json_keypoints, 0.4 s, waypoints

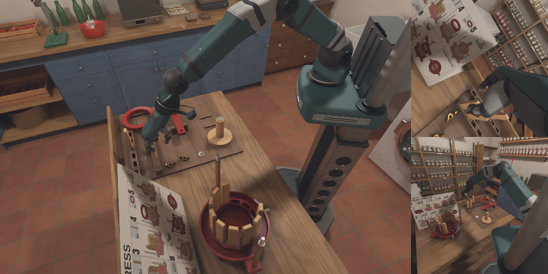R 620 398 202, 2 -15 -99, 70 71 -10, 22, tips 15 21 124, 15 73 125, 6 43 74. Base. Camera 330 877 774, 18 -68 -71, -98 -21 -5
{"arm": {"points": [617.7, 416.0, 320.5, 605.7, 382.7, 203.9, 634.9, 412.4, 200.0], "thumb": [15.1, 21.1, 124.3], "index": [15.2, 72.9, 125.1], "middle": [6.1, 43.1, 74.2]}, "base": [0.0, 0.0, 0.000]}

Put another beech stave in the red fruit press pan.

{"arm": {"points": [668.1, 376.3, 301.1, 651.2, 364.2, 181.0, 686.9, 385.9, 181.1], "thumb": [14.9, 20.6, 124.6], "index": [15.0, 72.9, 125.3], "middle": [6.0, 43.3, 74.5]}}
